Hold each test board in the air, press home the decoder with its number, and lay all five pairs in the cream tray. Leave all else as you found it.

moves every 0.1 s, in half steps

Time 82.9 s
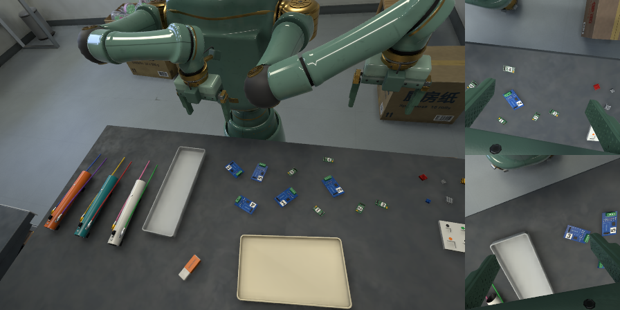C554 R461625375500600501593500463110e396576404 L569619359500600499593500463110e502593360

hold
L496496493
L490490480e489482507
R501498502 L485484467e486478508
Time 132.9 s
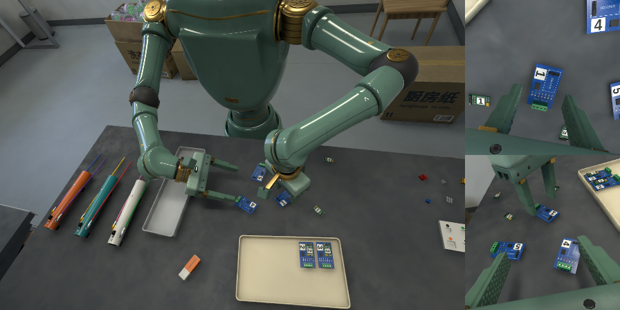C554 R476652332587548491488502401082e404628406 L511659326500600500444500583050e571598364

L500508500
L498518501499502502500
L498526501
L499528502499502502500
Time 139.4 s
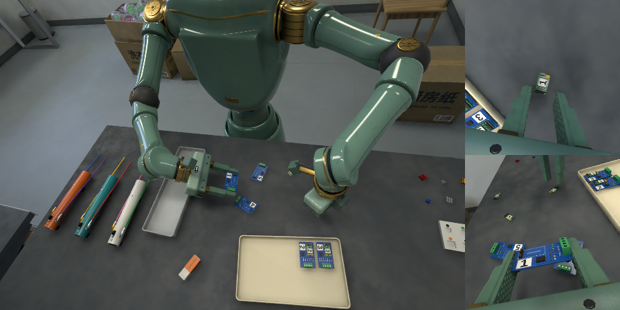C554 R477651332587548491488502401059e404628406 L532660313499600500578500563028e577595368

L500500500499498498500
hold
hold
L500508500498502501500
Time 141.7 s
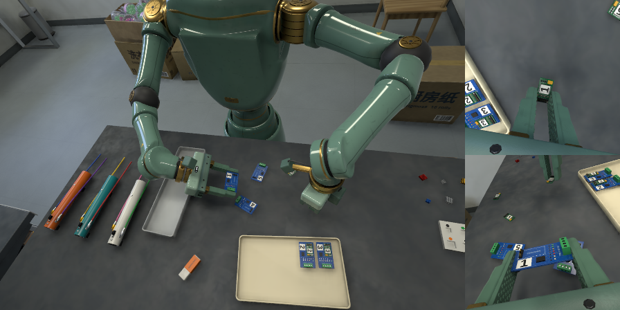C554 R477651332587548491488502401059e404628406 L526655315494600500560504580015e578594368

L434474532508414514500
L424472535512406515500
L422472535515402517500
L422472535519400516500
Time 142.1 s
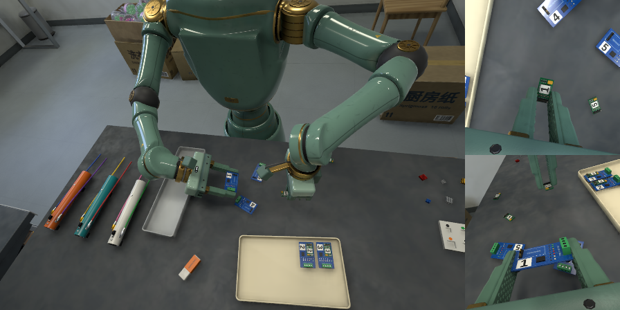C554 R477651332587548491488502401059e404628406 L510649322481598501494498600015e576596367

L423470537523402517500e487504491
L423470537525402516500
L422472535529404515500
L422476535533406514500
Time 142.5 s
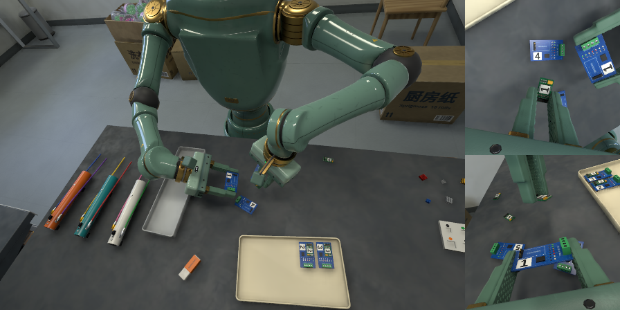C554 R477651332587548491488502401059e403629405 L493643329468595503432474569015e573597365

L427482536535408514500
L432492533532416512500
L443506526527436509500
L457516518519458507500
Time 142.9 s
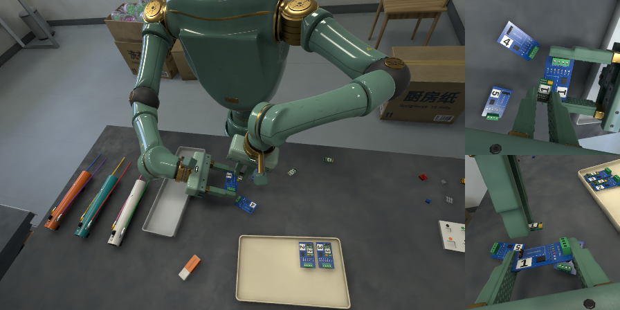C554 R476651332587548491488502401059e403629405 L480643335458590504411458517015e568602362

L474516511509478504500
L489510505
hold
hold
hold
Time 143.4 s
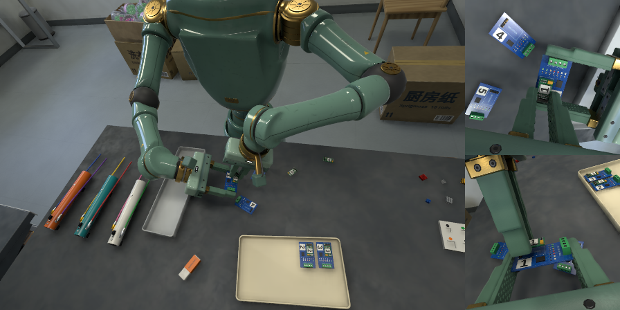C554 R477651332587548491488502401059e403629405 L477645336456590504411456511015e567604362

L501502502
L499506504499500498500
L497506505
L497506503
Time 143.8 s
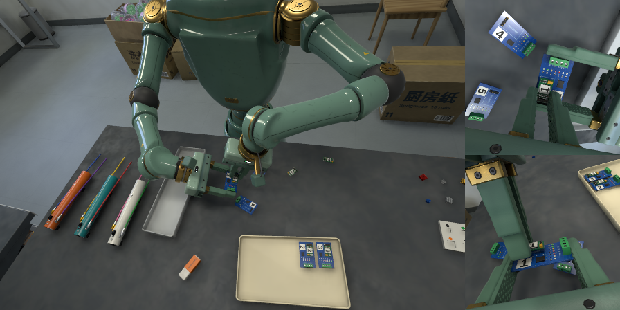C554 R476651332587548491488502401059e403629405 L477646336457590504410457511015e566604361

L498506501
L498504501
hold
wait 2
L498506501
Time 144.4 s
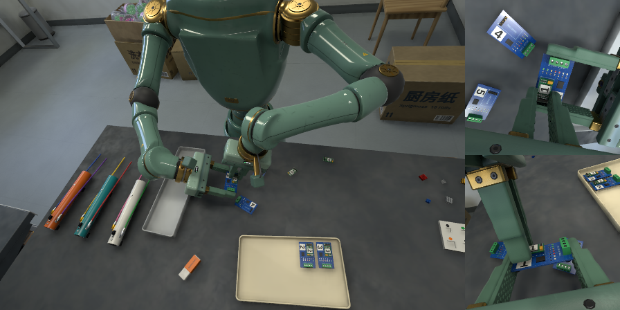C554 R476652332587548490488502401059e403629405 L476646336457590504410457511015e566604361

L496510501
L494516502
L492520502
L490522503
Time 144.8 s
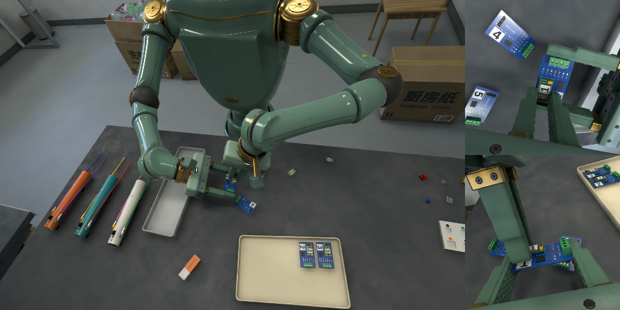C554 R476653332586549490488501401059e403629406 L476648336457590504411457511015e565605361

L492520502
L494518502
L497516503
L499508502
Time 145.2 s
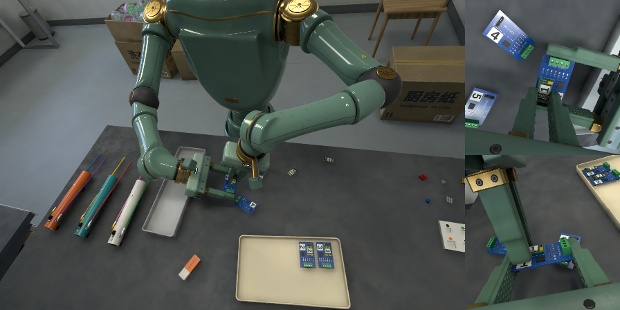C554 R475654332586550490488501401059e403629406 L475649336457590503411457511015e565606361

L502500501
L504492501
L508488500
L506490500
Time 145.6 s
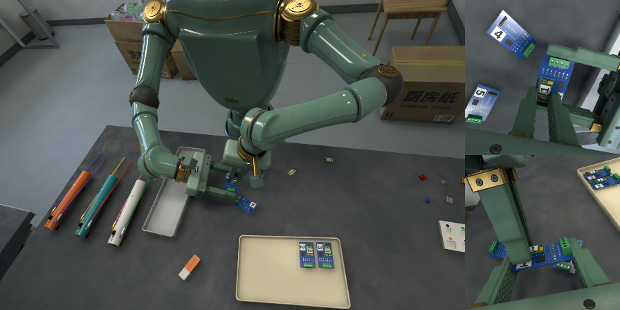C554 R477652332587549490488501401059e403628405 L476647336458590504410457511015e566604361

hold
hold
hold
R499500502499500498523 L502496499
hold
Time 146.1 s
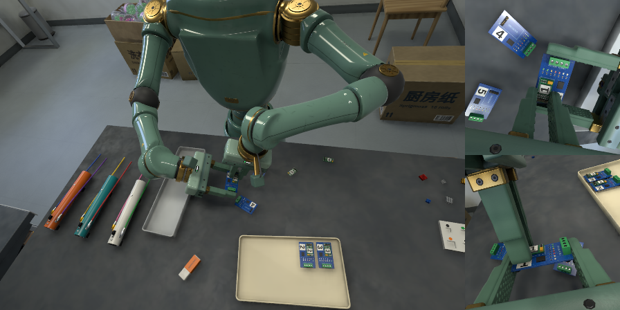C554 R477651332587548490488501401077e403629405 L477646336457590504410457511015e566604361

hold
hold
L504492499
L512478497499498498500
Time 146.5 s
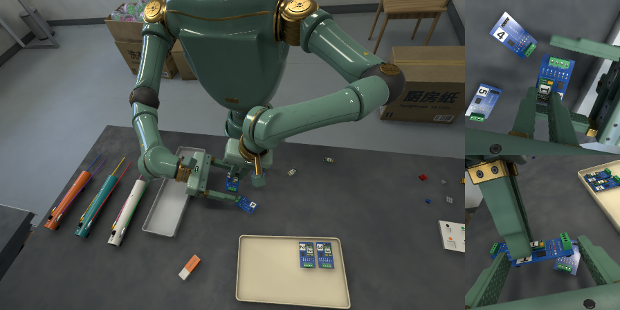C554 R477651332587548490488501401082e403629406 L478645336457590503410457511015e566604362

L524474481498498494500
L537478459499500488500
L550492433499500480500
L561506409497498472500
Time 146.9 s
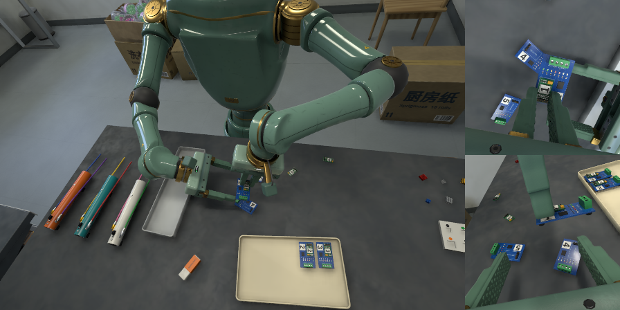C554 R477651332587548490488501401082e403629406 L487642325467594503406467510015e566600361

L570524397496498468500
L574540389497498466500
L573552392495498466500
L568556399494498469500
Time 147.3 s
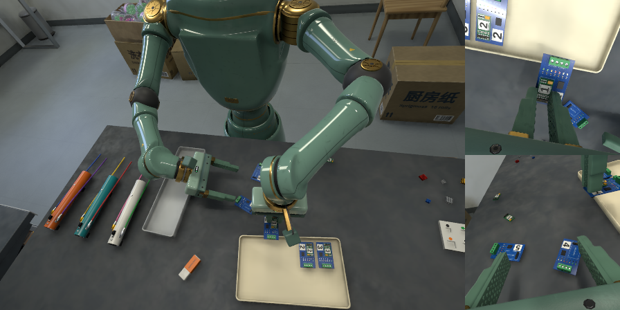C554 R477652332587548490488501401082e403629406 L502651302490600501401490509015e555596357

L557550419495500474500
L539536444495500481500
L523520469497500488500
L509508487
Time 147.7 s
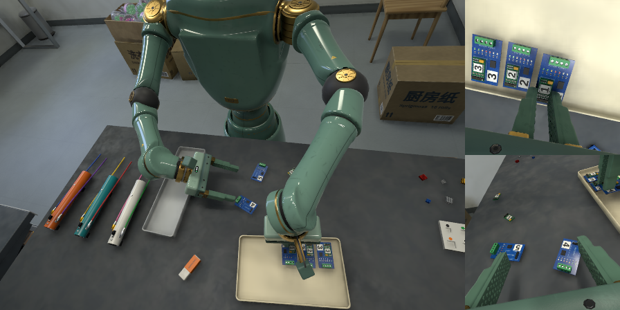C554 R477651332587548490488501401082e403629406 L510658291502600500400502509015e544598354

L501502498
hold
hold
L501506502
L499514502
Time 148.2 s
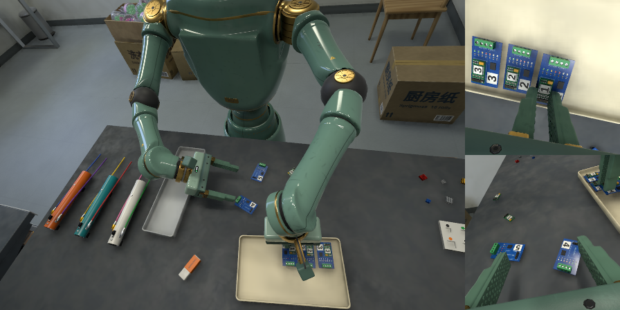C554 R477651332587548490488501401082e403629406 L510659291502600500400502509015e543599354

L498520501499500502500
L500520500
L501512502
L501504502500498500510
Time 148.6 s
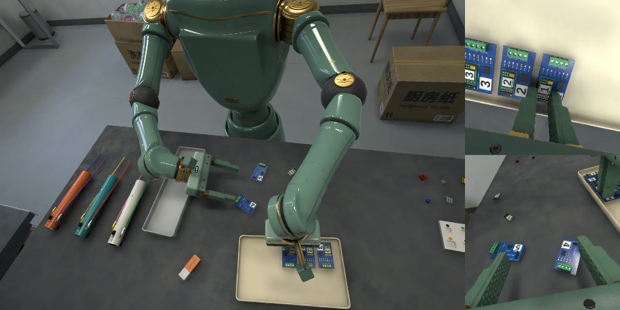C554 R477651332587548490488501401082e403629406 L510663291501600499400501509015e544601354

L501500502500498500506
hold
hold
hold
hold
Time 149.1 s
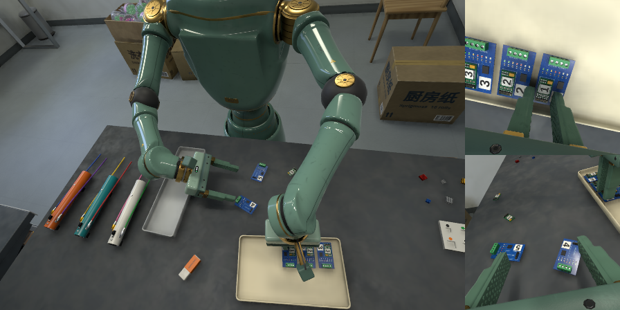C554 R477651332587548490488501401082e403629406 L510663291501600499400501508021e544601354

R484500502 L500484500
R468500504 L499468502500504500529
R462498506 L492460508502516501500
R470498506 L486464518503532503500
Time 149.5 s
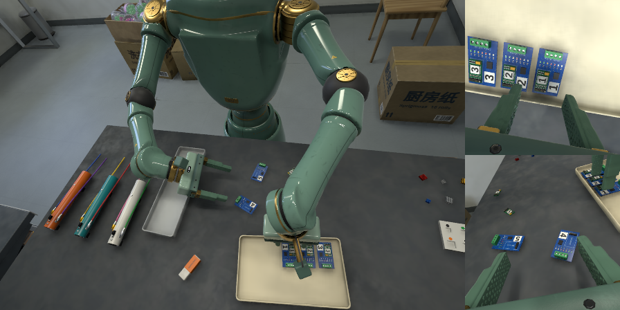C554 R470652333587548490488501401082e400629407 L509657292500600500401500516050e544598354

R483500505 L475478530503556505500
L466492542505578509500
L458498551505592511500
L456498553504598514500
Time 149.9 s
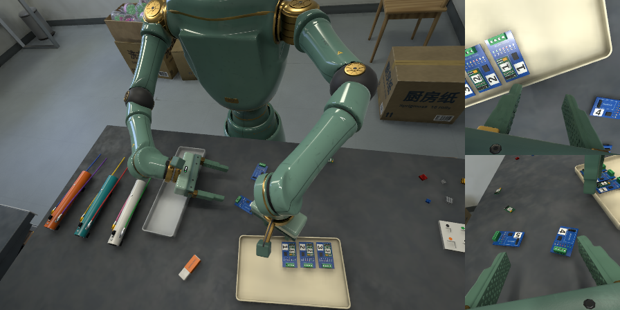C554 R469652333587548490488501401082e398630407 L501655301495600503428494569050e548596355

L454500554502600514500
L454504554500600516500
L453508556500600516500
L455510556498600517500
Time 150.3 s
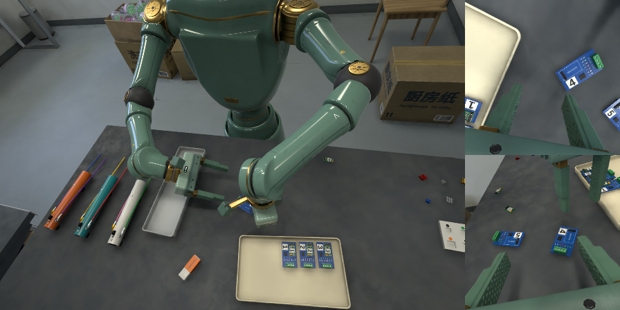C554 R469652333587548490488502401082e398629407 L490656313489599508495492600050e550596355

L456510553496596518500
L459510548494588518500
L469508537496568516500
L478506527497546511500
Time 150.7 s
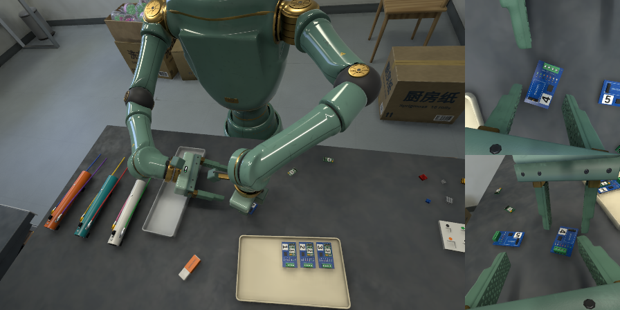C554 R469652333587548490488501401082e398629407 L482659321484598511551499586050e550597355

L489504513500524506500
hold
hold
L501498502
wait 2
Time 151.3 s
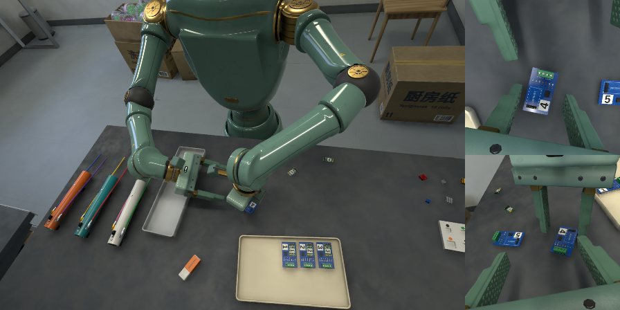C554 R469652333587548490488501401082e398629407 L482659322483598512557500582050e550598355

hold
hold
hold
R502498499
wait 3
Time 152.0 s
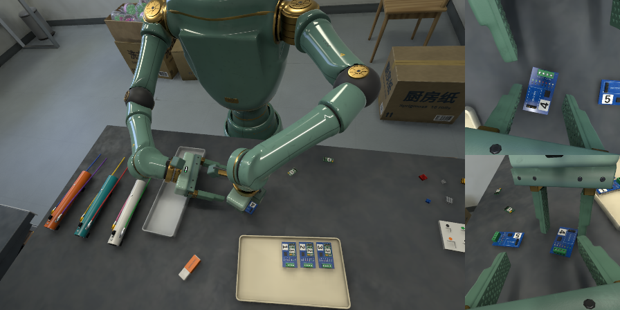C554 R469652333587548490488501401082e398629407 L482659322483598512557500582050e550598355

L498508501498502501500
L498518501
L498526501499502502500
L498526501499502504500
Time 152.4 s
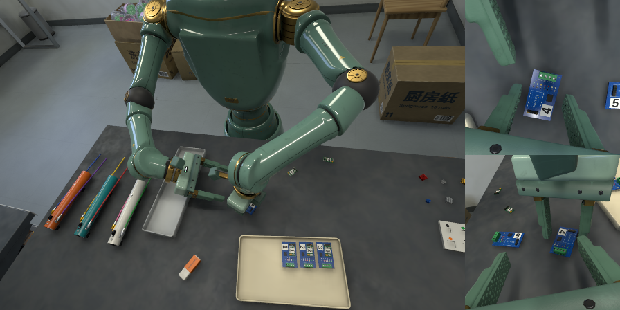C554 R469652333587548490488501401082e398629407 L481663322482598511558501581050e550600355

L500516500499502502500
L500504500
L501500502
L501500502500500500460
